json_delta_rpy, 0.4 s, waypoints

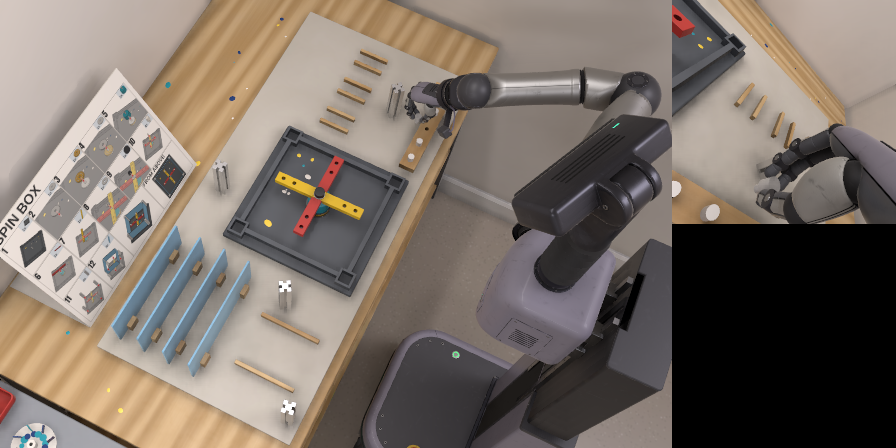R 388 -376 112, -1 0 -100, 97 -23 0, 8, tips 13 26 104, 20 48 105, 5 46 106, -8 35 51. Base. Camera 227 587 1608, 13 -40 -91, -90 -43 6

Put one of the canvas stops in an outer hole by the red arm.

{"arm": {"position": {"x": 57.3, "y": 87.0, "z": 28.0}, "rotation": {"roll": 0.2, "pitch": -0.1, "yaw": 6.3}, "grip": 0.00, "thumb": {"thumb_x": -0.2, "thumb_y": 3.9, "thumb_z": -1.1}, "index": {"index_x": -1.0, "index_y": -2.0, "index_z": -1.0}, "middle": {"middle_x": -0.6, "middle_y": -3.5, "middle_z": -1.5}, "ring": {"ring_x": 0.0, "ring_y": 0.0, "ring_z": -0.5}}, "base": {"forward": 0.1, "left": -0.2, "turn_left": 0.0}}
